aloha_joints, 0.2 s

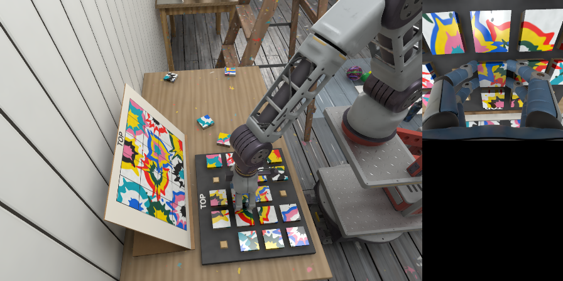R joints -23 35 109 1 34 -67, 779 209 33, 1 1 -100, 0 100 1, 45, tips 19 -31 146, 18 30 146, -18 30 146, -18 -31 146. Torso joints 386. Camera 896 555 746, -5 -62 -78, -100 9 -1
[-0.402, 0.620, 1.909, 0.012, 0.600, -1.178, 0.36, 0.019, -0.031, 0.146, 0.018, 0.030, 0.146, -0.018, 0.030, 0.146, -0.018, -0.031, 0.146, 0.386]

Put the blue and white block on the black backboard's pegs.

[-0.405, 0.626, 1.908, 0.000, 0.598, -1.164, 0.35, 0.019, -0.031, 0.146, 0.018, 0.030, 0.146, -0.018, 0.030, 0.147, -0.018, -0.031, 0.146, 0.386]
